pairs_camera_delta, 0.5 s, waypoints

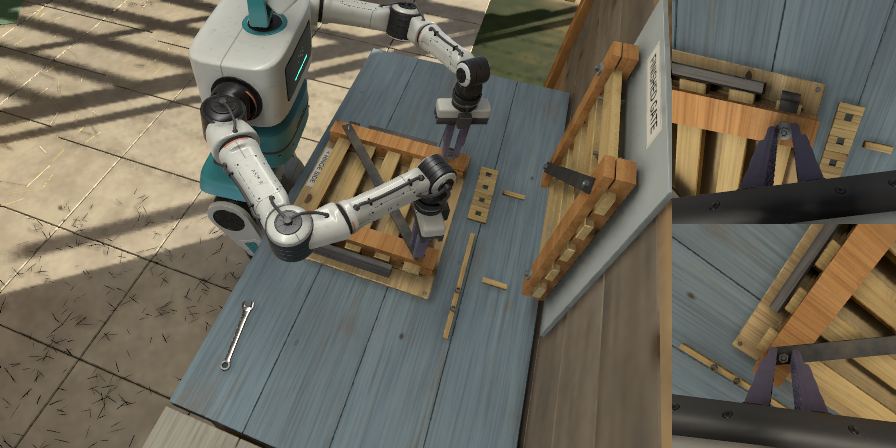R 193 56 1115, 0 59 81, -10 -81 58, 21. L 317 -201 1299, 0 59 81, 100 1 0, 21. Base. Camera 1023, 0 -58 -81

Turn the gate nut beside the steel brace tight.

R: position x=+0 y=+0 z=+0 grip=-21 | L: position x=+0 y=+0 z=+0 grip=-21 | base forward=+0 left=+0 turn_left=+0.0
